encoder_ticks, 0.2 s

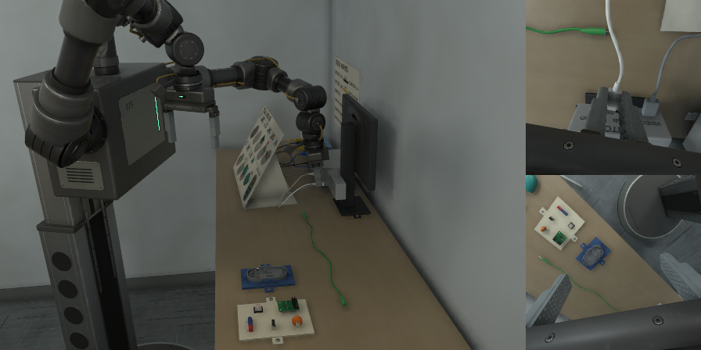R joints 147 17 -102 135 -50 41 141, 305 -96 412, 0 0 -100, -97 23 0, 110. L joints 89 55 -103 98 -72 -8 143, 524 418 109, 12 2 -99, -18 98 0, 15. Torso joints 727. Base. Camera 745 -1138 755, -24 90 -37, 97 24 -4
3724,2241,883,3585,1475,2518,3647,110,3056,2673,881,3161,1227,1957,3670,15,727,0,0,2048

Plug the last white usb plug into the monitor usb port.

3726,2242,883,3582,1474,2522,3645,110,3049,2673,866,3140,1239,1946,3734,0,725,0,0,2048
